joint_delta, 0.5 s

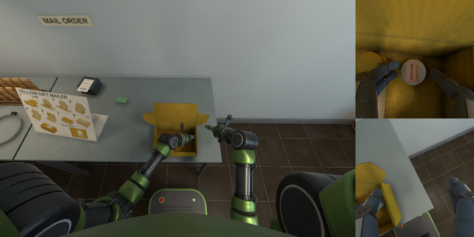R joints 6 -22 131 32 -72 95, 441 -224 198, 47 -20 -86, -37 -93 2, 126, tips 0 -75 145, 12 74 147, -12 74 147. L joints -32 -5 90 31 -45 95, 483 -32 39, 50 -1 -87, -3 -100 0, 62, tips 0 39 145, 12 -38 146, -12 -41 147. Torso joints 715. Base. Head 0 60. Camera 99 -1 924, 50 0 -87, 0 -100 0

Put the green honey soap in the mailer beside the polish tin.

Rt500501500i500501499m500501499 L515467716444357614503t500501500i500497500m500500500 B500500500
